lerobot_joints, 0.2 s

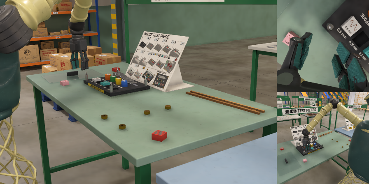R joints 124 -1 45 98 -51 -48 60, 678 152 108, 0 0 -100, 15 -99 0, 54. Torso joints 680. Base. Camera -512 -1258 466, 74 62 -27, 64 -77 -3
{"j1.pos": 123.6, "j2.pos": -1.0, "j3.pos": 44.7, "j4.pos": 97.8, "j5.pos": -51.2, "j6.pos": -47.8, "j7.pos": 60.4, "grip.pos": 48, "t1.pos": 680.2, "forward.pos": 0.0, "left.pos": 0.0, "turn_left.pos": 0.0}

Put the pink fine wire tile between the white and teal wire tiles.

{"j1.pos": 120.5, "j2.pos": -1.0, "j3.pos": 49.0, "j4.pos": 97.4, "j5.pos": -56.4, "j6.pos": -50.6, "j7.pos": 44.2, "grip.pos": 48, "t1.pos": 680.1, "forward.pos": 0.0, "left.pos": 0.0, "turn_left.pos": 0.0}
